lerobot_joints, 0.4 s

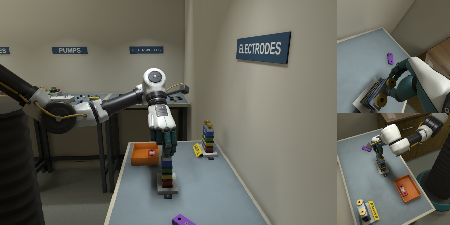R joints 40 10 66 -31 -108 88, 519 -417 137, 0 0 -100, -24 -97 0, 22, tips 15 26 125, 24 63 125, 6 64 126, -10 43 56, -22 42 50. Torso joints 441. Base. Camera 196 -998 432, 48 84 -26, 87 -49 0
{"j1.pos": 39.9, "j2.pos": 9.6, "j3.pos": 65.9, "j4.pos": -31.3, "j5.pos": -108.4, "j6.pos": 88.1, "grip.pos": 23, "thumb_x.pos": 15.3, "thumb_y.pos": 26.5, "thumb_z.pos": 124.6, "index_x.pos": 24.1, "index_y.pos": 63.5, "index_z.pos": 125.1, "middle_x.pos": 6.5, "middle_y.pos": 63.5, "middle_z.pos": 125.6, "ring_x.pos": -10.1, "ring_y.pos": 43.2, "ring_z.pos": 55.6, "little_x.pos": -22.0, "little_y.pos": 41.9, "little_z.pos": 50.4, "t1.pos": 440.7, "forward.pos": 0.0, "left.pos": 0.0, "turn_left.pos": 0.0}

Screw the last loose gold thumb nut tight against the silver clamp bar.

{"j1.pos": 26.1, "j2.pos": 15.9, "j3.pos": 89.6, "j4.pos": -14.8, "j5.pos": -93.4, "j6.pos": 50.7, "grip.pos": 30, "thumb_x.pos": 15.1, "thumb_y.pos": 25.2, "thumb_z.pos": 124.5, "index_x.pos": 24.2, "index_y.pos": 67.8, "index_z.pos": 124.9, "middle_x.pos": 6.2, "middle_y.pos": 68.8, "middle_z.pos": 125.6, "ring_x.pos": -10.1, "ring_y.pos": 42.2, "ring_z.pos": 57.6, "little_x.pos": -22.0, "little_y.pos": 40.9, "little_z.pos": 51.4, "t1.pos": 440.7, "forward.pos": 0.0, "left.pos": -0.1, "turn_left.pos": 0.0}
